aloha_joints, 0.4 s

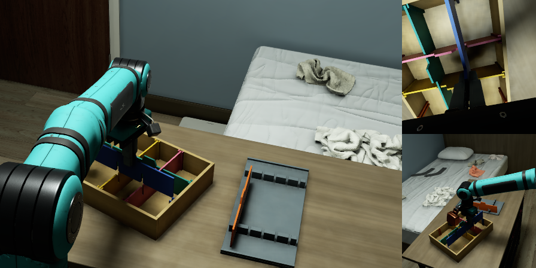R joints 8 8 98 0 74 -66, 724 -97 128, 0 0 -100, -84 54 0, 4. Camera -386 -204 1020, 81 -4 -59, 0 -100 7
[0.144, 0.141, 1.709, -0.004, 1.291, -1.145, 0.03]

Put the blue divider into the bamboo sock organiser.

[0.147, 0.146, 1.744, 0.003, 1.245, -1.150, 0.00]
